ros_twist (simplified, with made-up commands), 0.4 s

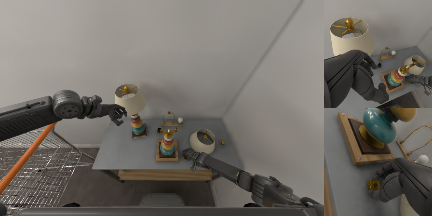R 399 -178 14, 0 0 -100, 81 58 0, 23, tips 13 21 105, 20 56 105, 5 57 105, -8 34 54, -18 33 49. L 411 162 472, -25 -64 -72, -95 3 31, 23, tips 13 -15 91, 14 -64 91, 5 -37 63, -8 -33 55, -18 -33 50. Base. Head 0 48. Camera 132 1 859, 67 0 -74, 0 -100 0

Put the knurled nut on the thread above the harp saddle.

right_twist: {linear: {x: 0.000, y: -0.001, z: 0.066}, angular: {x: 0.00, y: 0.00, z: 0.00}}
right_gripper: {position: 0.008}
right_thumb: {thumb_x: 0.000, thumb_y: 0.002, thumb_z: -0.001}
right_index: {index_x: -0.001, index_y: -0.004, index_z: -0.001}
right_middle: {middle_x: 0.000, middle_y: -0.006, middle_z: -0.001}
right_ring: {ring_x: 0.000, ring_y: 0.000, ring_z: -0.004}
right_little: {little_x: 0.002, little_y: 0.000, little_z: -0.006}
left_twist: {linear: {x: 0.000, y: 0.000, z: 0.000}, angular: {x: 0.00, y: 0.00, z: 0.00}}
left_gripper: {position: 0.024}
left_thumb: {thumb_x: 0.000, thumb_y: 0.000, thumb_z: 0.000}
left_index: {index_x: 0.000, index_y: 0.000, index_z: 0.000}
left_middle: {middle_x: 0.000, middle_y: 0.000, middle_z: 0.000}
left_ring: {ring_x: 0.000, ring_y: 0.000, ring_z: 0.000}
left_little: {little_x: 0.000, little_y: 0.000, little_z: 0.000}
cmd_vel: {linear: {x: 0.000, y: 0.000}, angular: {z: 0.000}}
head: {pan: 0.00, tilt: 0.00}
